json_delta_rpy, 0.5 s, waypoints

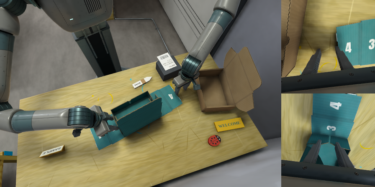R 532 -106 75, 1 31 -95, -100 -3 -2, 48. L 514 319 18, 0 1 -100, 3 -100 -1, 49. Base. Camera 769 -34 836, -39 15 -91, 45 89 -5

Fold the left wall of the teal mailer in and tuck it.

{"right": {"position": {"x": -3.5, "y": 0.5, "z": -12.4}, "rotation": {"roll": -0.6, "pitch": 1.0, "yaw": 0.3}}, "left": {"position": {"x": 2.2, "y": -35.0, "z": 42.0}, "rotation": {"roll": -8.7, "pitch": -0.2, "yaw": 0.0}, "grip": 0.39}}
